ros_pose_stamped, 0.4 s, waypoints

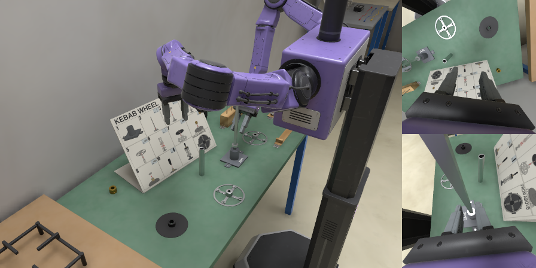R 332 -5 146, -1 70 -71, 100 1 0, 30. L 406 298 324, 0 -1 -100, 53 85 -1, 50. Base. Camera -180 1020 865, 47 -69 -55, -83 -56 0
right_pose: {position: {x: 0.3321, y: -0.0055, z: 0.1463}, orientation: {x: -0.649, y: -0.659, z: -0.268, w: 0.270}}
right_gripper: {position: 0.0297}
left_pose: {position: {x: 0.4064, y: 0.2976, z: 0.3236}, orientation: {x: 0.274, y: 0.962, z: -0.007, w: 0.002}}
left_gripper: {position: 0.0504}
base: {forward: 0.0000, left: 0.0000, turn_left: 0.000}

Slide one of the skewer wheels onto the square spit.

right_pose: {position: {x: 0.3330, y: -0.0459, z: 0.2191}, orientation: {x: -0.610, y: -0.706, z: -0.253, w: 0.255}}
left_pose: {position: {x: 0.4217, y: 0.2681, z: 0.3003}, orientation: {x: 0.404, y: 0.911, z: -0.075, w: 0.031}}
left_gripper: {position: 0.0499}
